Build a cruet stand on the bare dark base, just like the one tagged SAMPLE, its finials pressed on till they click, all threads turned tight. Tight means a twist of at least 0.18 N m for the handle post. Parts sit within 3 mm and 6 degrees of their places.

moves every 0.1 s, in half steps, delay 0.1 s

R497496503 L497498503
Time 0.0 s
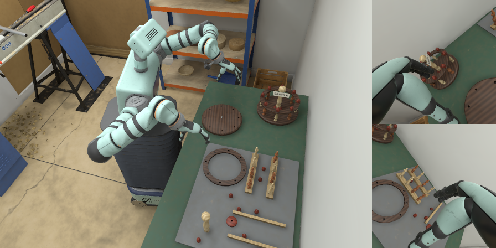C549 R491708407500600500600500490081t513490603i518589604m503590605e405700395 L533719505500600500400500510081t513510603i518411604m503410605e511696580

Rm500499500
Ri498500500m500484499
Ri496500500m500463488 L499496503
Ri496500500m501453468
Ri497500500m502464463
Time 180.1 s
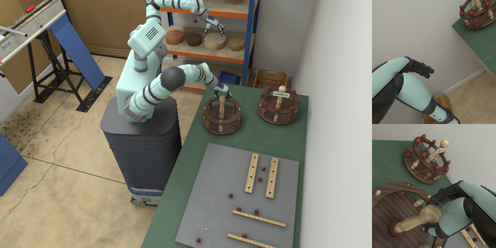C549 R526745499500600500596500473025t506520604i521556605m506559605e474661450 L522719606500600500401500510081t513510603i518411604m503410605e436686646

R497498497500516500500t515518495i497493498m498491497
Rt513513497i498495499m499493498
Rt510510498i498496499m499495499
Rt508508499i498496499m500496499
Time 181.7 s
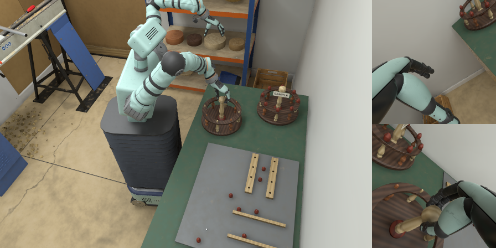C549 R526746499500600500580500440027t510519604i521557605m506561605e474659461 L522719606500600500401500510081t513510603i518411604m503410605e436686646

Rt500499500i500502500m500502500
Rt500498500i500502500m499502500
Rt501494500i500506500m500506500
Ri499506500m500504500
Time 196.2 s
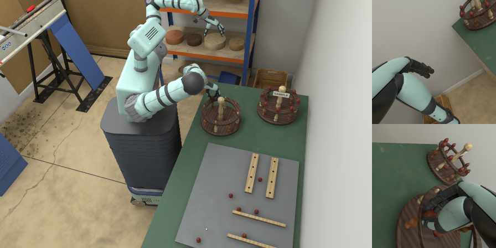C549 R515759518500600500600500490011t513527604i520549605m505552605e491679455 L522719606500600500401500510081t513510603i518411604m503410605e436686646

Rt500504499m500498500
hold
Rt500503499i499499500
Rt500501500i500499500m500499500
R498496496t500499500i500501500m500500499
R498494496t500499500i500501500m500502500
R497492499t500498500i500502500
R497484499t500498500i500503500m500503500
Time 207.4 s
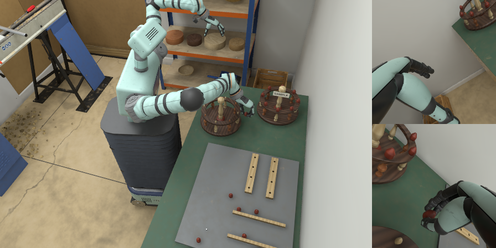C549 R553754483500600499588499452011t513527604i520550606m505551605e490684438 L522719606500600500401500510081t513510603i518411604m503410605e436686645

R461482584503464501500t500506499i500496499m500496499
R461484573502466499500t500504499i500497499m500497499
R460486560500470500500t500503499i500498499m500498499
R465488545501476502500t500502499m500499499
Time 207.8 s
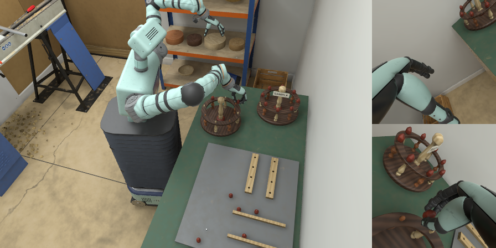C549 R544750503500600499598499480011t513527605i521549605m505550605e490682444 L522719606500600500401500510081t513510603i518411604m503410605e436686645

R469490535503480501500i499499500m500499500
R461496542502478499500
R454504550500474500500t501505499e504496520
R460520543501482502500i500498499m500498499
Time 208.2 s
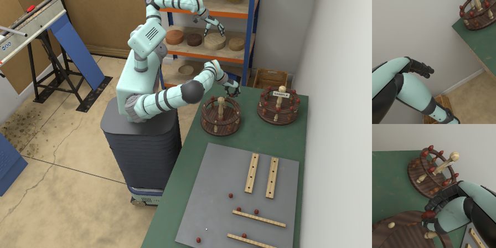C549 R538749512501600500600499495012t512526604i520550605m505551605e491681445 L522719606500600500401500510081t513510603i518411604m503410605e436686645

R473532529
R486524513t500504499
R494506502t500503499
Rt500504499i499498500
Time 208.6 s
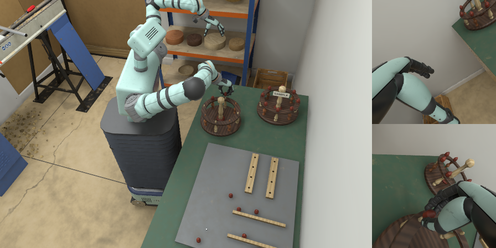C549 R532755519500600500600500503011t513527604i521550605m505551605e492682450 L522719606500600500401500510081t513510603i518411604m503410605e436686646

hold
R497498497t500505499i499497500
R497504497
R498508496t500504499i500498499
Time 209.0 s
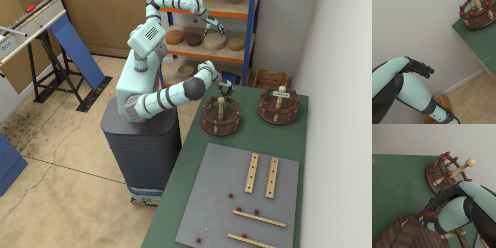C549 R532755519500600500600500503011t513527604i520550606m505551605e493682450 L522719606500600500401500510081t513510603i518411604m503410605e436686646

R498510496
R498508496t500503499
R497508497t500502500
R497508499m500499500
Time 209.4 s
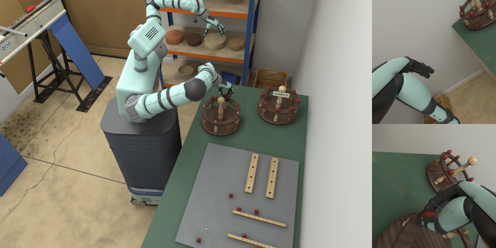C549 R532758518500600500600500503011t513526604i521550605m505551605e493684450 L522719606500600500401500510081t513510603i518411604m503410605e436686646

R497506499t500504499m500498499
R497504499t500504499
Rt500503499m500499499
Rt500502500m500499500
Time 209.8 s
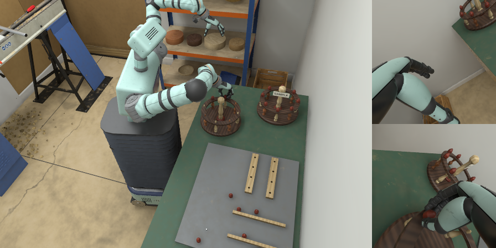C549 R532759519500600500600500503011t512526604i520549605m505551605e494684450 L522719606500600500401500510081t513510603i518411604m503410605e436686646

hold
Rt501504499
Rt501503499
Rt500501500i500499500m500499500
R498496496t500499500i500501500m500501500
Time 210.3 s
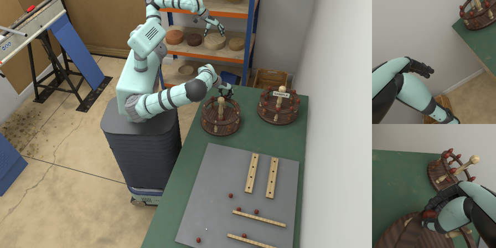C549 R532759518500600500600500503011t512526605i521549605m505551605e494685450 L522719606500600500401500510081t513510603i518411604m503410605e436686646

R498494496t500498500i500502500m500502500
R497492499t500498500i500502500m500503500
R497484499t500497500i500503500m500503500
R495476498t500494500i500507500m500506500
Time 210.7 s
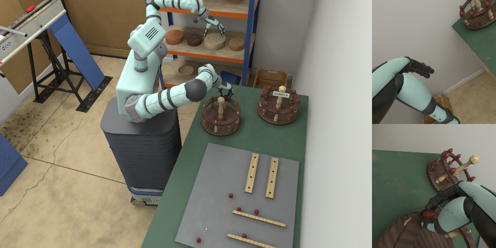C549 R532759518500600500600500503016t512524605i521551605m505553605e493684450 L522719606500600500401500510081t513510603i518411604m503410605e436686646

R489476494i500508500m500506500
R481478491
R476480489
R477484488i499501500
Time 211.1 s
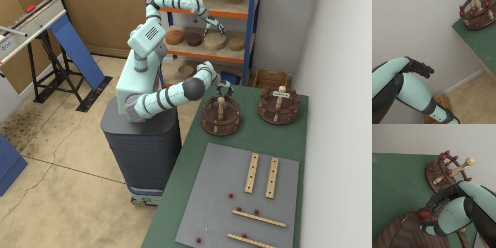C549 R529754517500600500600500503028t512519605i521559605m505559605e491680448 L522719606500600500401500510081t513510603i518411604m503410605e436686646

R486496493
R495508498
R497516499t501500500
R497520499
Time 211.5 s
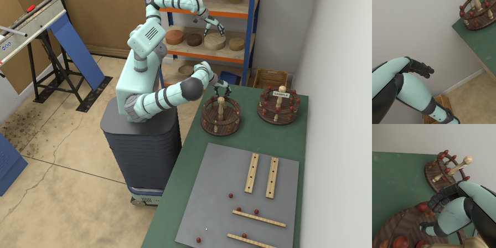C549 R527754516500600500600500503028t512519605i520559605m505559605e491680447 L522719606500600500401500510081t513510603i518411604m503410605e436686646

R497524497
R498524496i501503501
hold
R497516497i501504502
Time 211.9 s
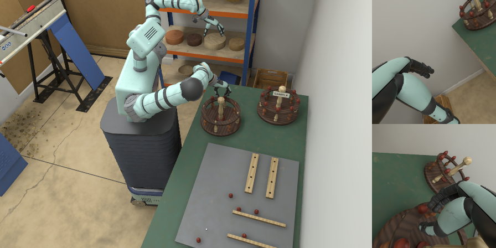C549 R527754517502600501600498503027t513519605i519557604m505559605e491681448 L522719606500600500401500510081t513510603i518411604m503410605e436686646

R497498497i501505503
R497480497i501505503
R497478497i501504502
Ri500499500
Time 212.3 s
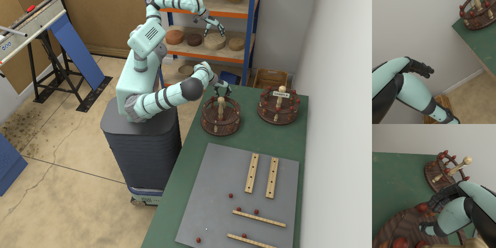C549 R527752516500600500600500503030t513519605i521562606m505559605e490679447 L523719606500600500401500510081t513510603i518411604m503410605e436686646

Ri499498499
Ri499497499
hold
R499502498
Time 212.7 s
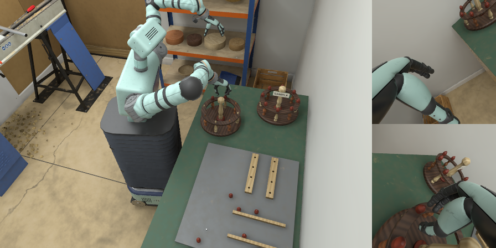C549 R527751516500600500600500503029t513519605i520560606m505559605e490679447 L522719606500600500401500510081t513510603i518411604m503410605e436686646

R499506498
R497510499
R497514499
R497522499
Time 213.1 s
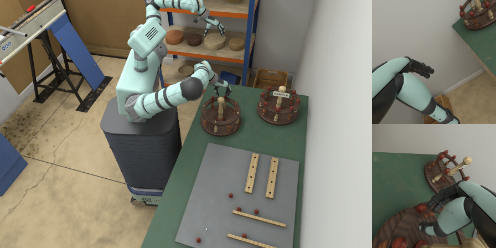C549 R527754516500600500600500503028t513519605i520560606m505559605e491680448 L522719606500600500401500510081t513510603i518411604m503410605e436686646

R497530497
R497534497
R498536496i501504501
hold
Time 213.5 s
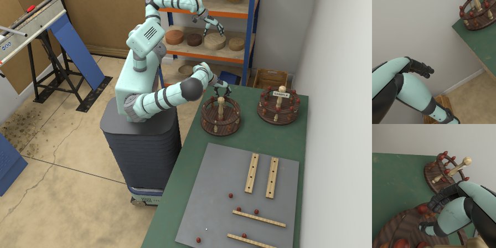C549 R527754517503600501600497503027t513519605i519557604m505559605e491681448 L521719606500600500401500510081t513510603i518411604m503410605e436686646

R496526495i501505503
R494502496i502506504
R494480496i502507504
R497478497
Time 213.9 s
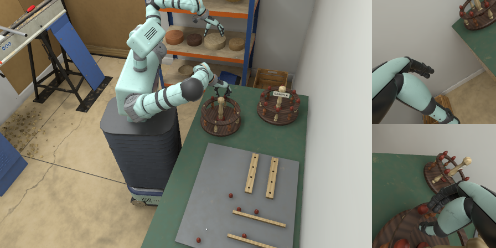C549 R527754516501600501600499503028t513519605i520560606m505559605e490680447 L522719606500600500401500510081t513510603i518411604m503410605e436686646

Ri500501500
Ri499498499
Ri499497499
hold
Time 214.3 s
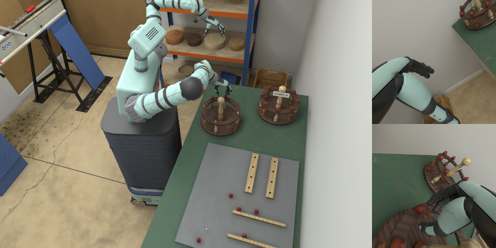C549 R527752516500600500600500503029t513519605i520561606m505559605e490679447 L522719606500600500401500510081t513510603i518411604m503410605e436686645

hold
hold
R498500496
hold
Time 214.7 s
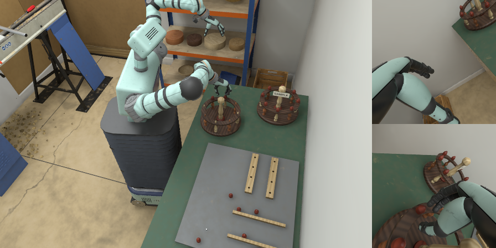C549 R527752516500600500600500503029t513519605i520560606m505559605e490679447 L522719606500600500401500510081t513510603i518411604m503410605e436686646

hold
hold
R499474498500504500500
R498450494500508500500
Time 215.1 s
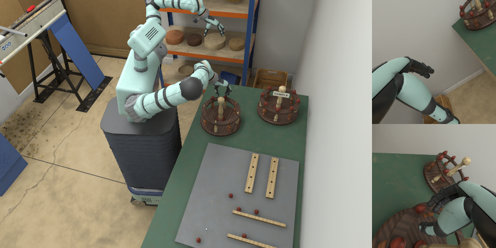C549 R527750516499600500600501502029t513519605i520560606m505559605e489678447 L522719606500600500401500510081t513510603i518411604m503410605e436686646

R497428482499516498500
R496418465499522498500
R496432445500522500500
R496458434498520501500
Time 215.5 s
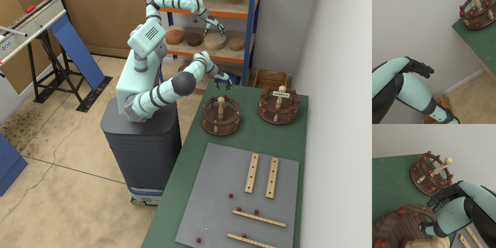C549 R527735509500600500599500488029t513519605i520560606m505559605e481670443 L522719606500600500401500510081t513510603i518411604m503410605e436686646

R498482440498516501500
R499496451500512500500
R498502449500514500500
R496506434498516501500
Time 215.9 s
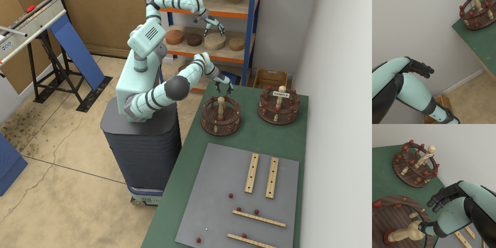C549 R527733497500600500597500477029t513519605i520560606m505559605e477669435 L523719606500600500401500510081t513510603i518411604m503410605e436686646

R496512413498520501500
R497516399500524500500
R496520393500526500500
R497522390498528501500
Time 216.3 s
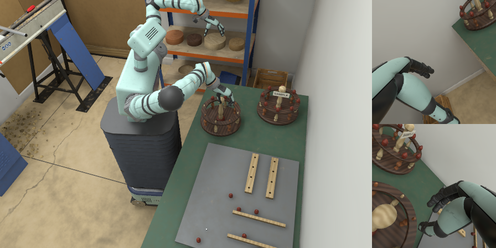C549 R527737477500600500592500461029t513519605i520560606m505559605e470672422 L522719606500600500401500510081t513510603i518411604m503410605e436686646

R498524392498528501500
R496526393498528501500
R496528393498528501500
R497528395499528498500
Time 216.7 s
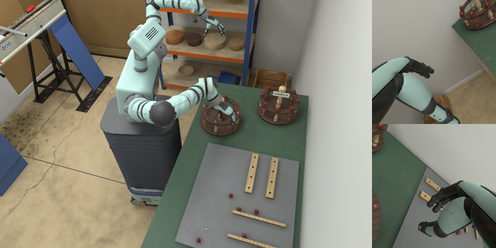C549 R527742456499600500583500444029t513519605i520560606m505559605e464676413 L522719606500600500401500510081t513510603i518411604m503410605e436686646

R497528395499526498500
R497528395498526501500
R497528399498526501500
R497526410497524499500
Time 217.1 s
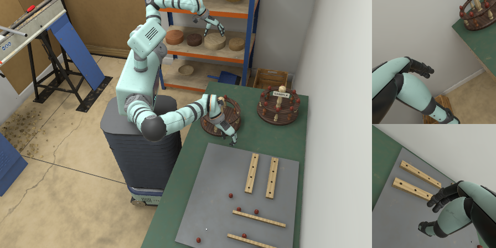C549 R527750431500600500569501427029t513519605i520560606m505559605e454686402 L522719606500600500401500510081t513510603i518411604m503410605e436686646

R497520427497518499500
R497516442498514501500
R497518441500516500500
R497520432499520498500e491510493
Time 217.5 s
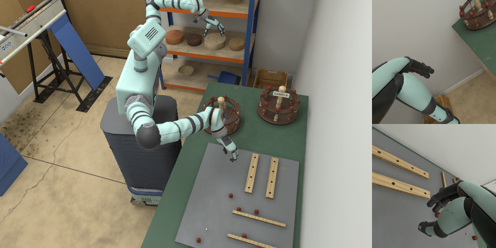C549 R527755416499600500559500419029t513519605i520560606m505559605e451690398 L522719606500600500401500510081t513510603i518411604m503410605e436686646

R496528415499522498500e492518491
R497536406500524500500e492528486
R498542403498520501500
R497546410497514499500
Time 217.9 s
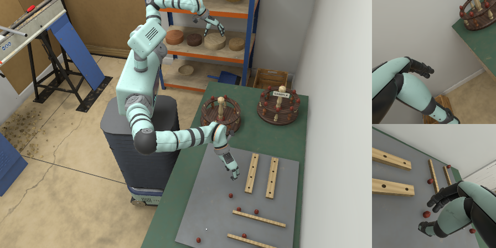C549 R527763396499600500544501410029t513519605i520560606m505559605e449695396 L522719605500600500401500510081t513510603i518411604m503410605e436686645

R498546434499508498500
R497542458
R497524482
hold
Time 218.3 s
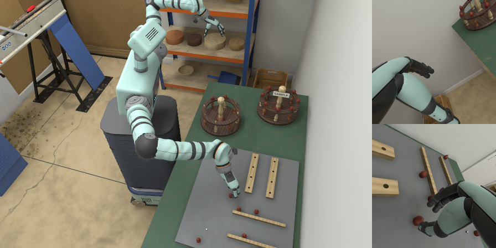C549 R527772386499600500541500409029t513519605i520560606m505559605e449698395 L522719605500600500401500510081t513510603i518411604m503410605e436686645

hold
R498496501
R498500501
R496512502
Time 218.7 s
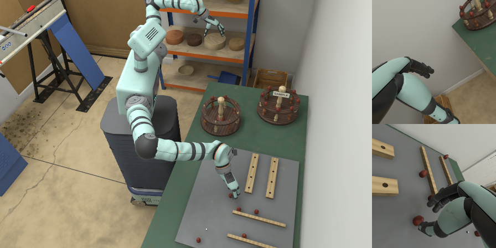C549 R527772386500600500541500409029t513519605i520560606m505559605e449698394 L522719605500600500401500510081t513510603i518411604m503410605e436686645

R494526500
R496532500497500499500
R496532502
R496518502
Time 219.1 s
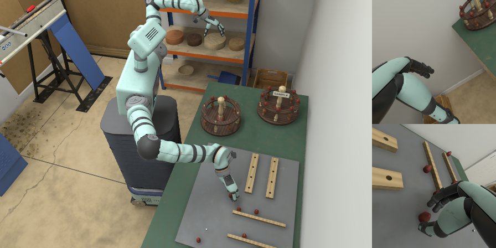C549 R526778386500600499541499409029t513519605i520560606m505559605e451699395 L522719605500600500401500510081t513510603i518411604m503410605e436686645

R498504501
hold
Rt500503500i500496500m500497500
Rt500505500i500494500m500495500
Rt500505500i500494500
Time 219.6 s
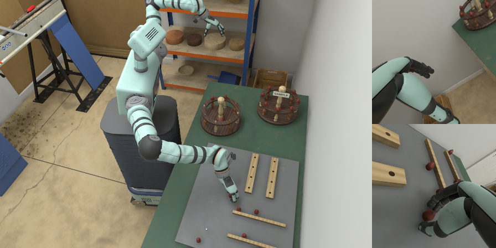C549 R526780386500600499541499409026t513520605i520558606m505558605e452700395 L522719605500600500401500510081t513510603i518411604m503410605e436686645

Rt500505500i500494500m500495500
Rt500505500m500496500
Rt500502499i500497499m500499499
Rt500506498i499496499m500497499
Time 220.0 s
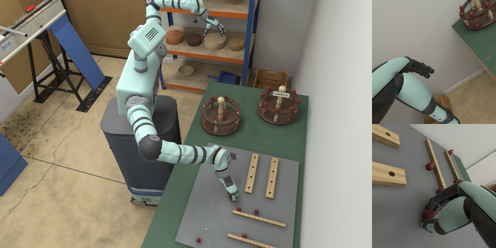C549 R526780386500600499541499409015t513525605i520552606m505553605e452700395 L522719605500600500401500510081t513510603i518411604m503410605e436686645

Rt500508498i499495499m500497499
R498496501t500505499i499497499m500498500
R498492501
R498488501m500498499
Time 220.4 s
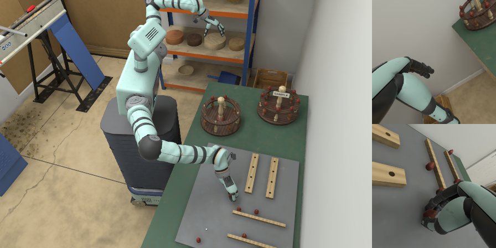C549 R526780386500600499541499409011t513527604i520550605m505552605e451700395 L522719605500600500401500510081t513510603i518411604m503410605e436686645

R498486501i500497499
R498482501
R497480499
R497478499t500505499m500497499
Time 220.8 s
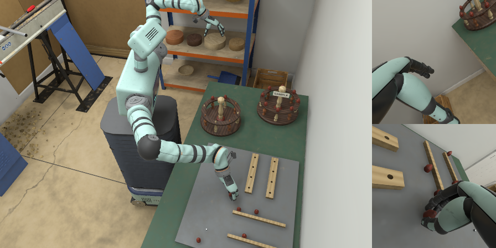C549 R526777386500600499541499409011t513527604i520550605m505552605e450699394 L522719605500600500401500510081t513510603i518411604m503410605e436686645

hold
hold
R498496501
hold
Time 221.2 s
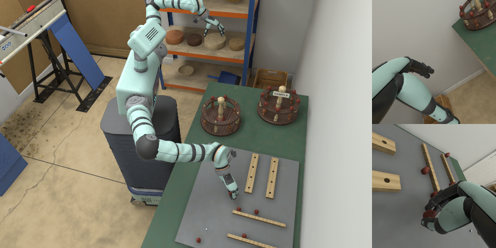C549 R526775386500600499541499409011t513527604i520550605m505551605e449699394 L522719605500600500401500510081t513510603i518411604m503410605e436686645

hold
hold
R497496503
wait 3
R496482510500496500500
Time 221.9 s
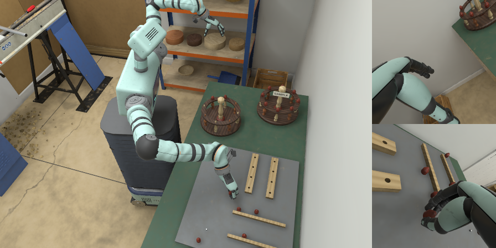C549 R526775386500600499541499409011t513527604i520550605m505551605e449699394 L522719605500600500401500510081t513510603i518411604m503410605e436686645

R492468523502494499500
R490460548502490499500
R485460573500486500500e491480504
R482464590500484500500
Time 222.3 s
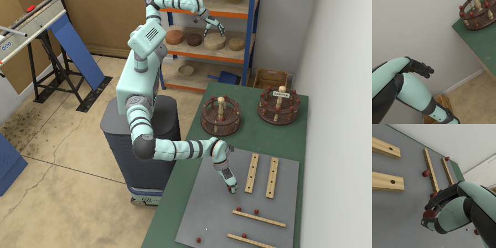C549 R525769394501600499547499412011t513527604i520550605m505551605e446696394 L522719605500600500401500510081t513510603i518411604m503410605e436686646

R479468600501484502500t501506498m500497499
R479472604501484502500i499496499
R480476606501482502500t501507498m500496499
R480480606501482502500
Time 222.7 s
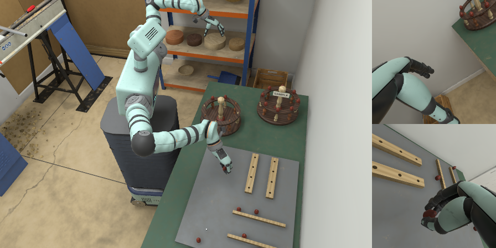C549 R520762415501600499557499418011t513527604i520550605m505551605e448693396 L522719606500600500401500510081t513510603i518411604m503410605e436686646

R480480606503482501500
R478480607503482501500e544468531
R478480607503482501500e549462540
R478480607501482502500
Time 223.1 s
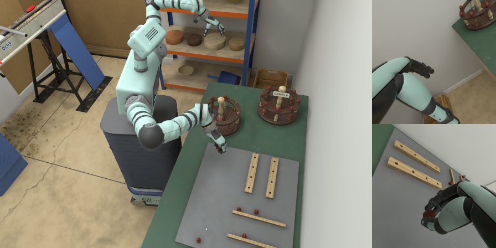C549 R516758438500600499568499427010t513527604i520550605m505551605e457686403 L522719605500600500401500510081t513510603i518411604m503410605e436686646

R478480607501484502500
R478480607503482501500
R479480604503482501500
R479482604502482499500
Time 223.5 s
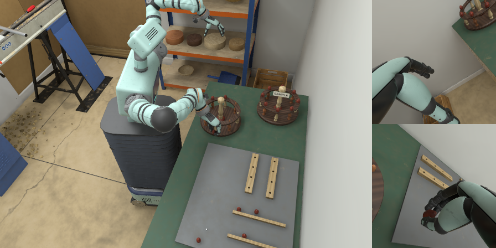C549 R512755462500600499577499436010t513527604i520550605m505551605e469677416 L522719606500600500401500510081t513510603i518411604m503410605e436686646

R478484607502482499500
R478484607503482501500
R478486607501484502500
R477494605501486502500
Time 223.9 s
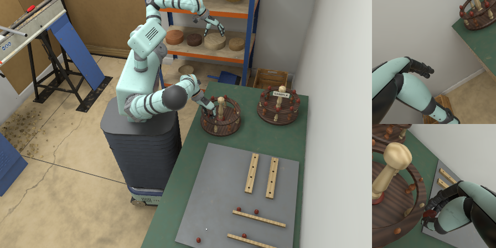C549 R507751485500600499585499447010t513527604i520550605m505551605e478669437 L522719606500600500401500510081t513510603i518411604m503410605e436686646

R479502600503488501500
R483514577
R487522551
R493516525
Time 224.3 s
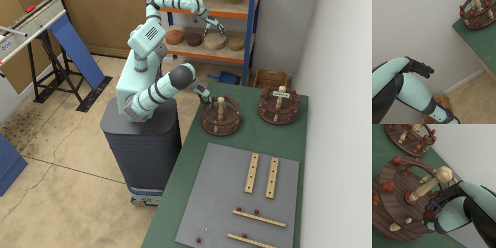C549 R503754504500600499588500453010t513527604i520550605m505551605e483668455 L522719606500600500401500510081t513510603i518411604m503410605e436686646

R496504506
hold
Rt500506498i499497499m500496497
R497498499
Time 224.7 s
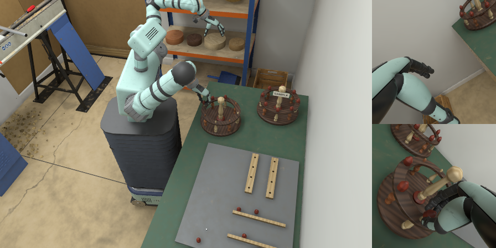C549 R503755506500600500588500453010t513527604i520550605m505551605e483668456 L522719606500600500401500510081t513510603i518411604m503410605e436686646

R499502498t500505499m500497499
R498508496t500504499i500498500m500498500
R498510496
R498510496
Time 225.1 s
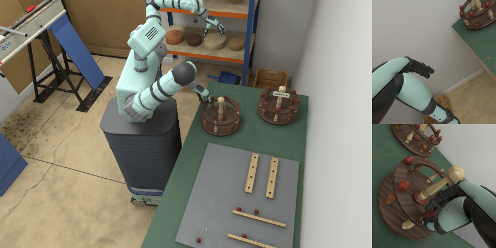C549 R503757506500600500588500453011t513527604i520550605m505551605e484669457 L522719606500600500401500510081t513510603i518411604m503410605e436686646

R497508497
R497506499
R497506499t499503499
R497504499m500498499
